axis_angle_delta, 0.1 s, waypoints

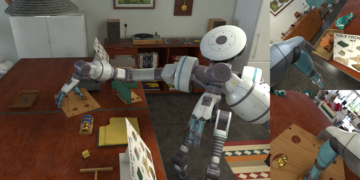R 503 -834 272, -1 0 -100, 88 -48 -1, 119, tips 23 -27 145, 30 137 149, 6 135 152. L 685 35 476, -1 -1 -100, -100 0 1, 119, tips 22 14 152, 30 -130 154, 6 -130 154. Base. Camera 1481 149 1069, -79 -40 -47, -46 89 1

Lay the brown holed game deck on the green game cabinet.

right position: -0.3 -0.2 0.0; rotation: 0.93 -0.36 0.04 0.5; thumb: -0.3 0.7 0.1; index: 0.0 -1.0 0.4; middle: 0.0 -0.7 0.1
left position: -0.4 -0.4 0.3; rotation: 0.66 -0.75 0.04 0.6
base: -3.1 -3.0 -7.8
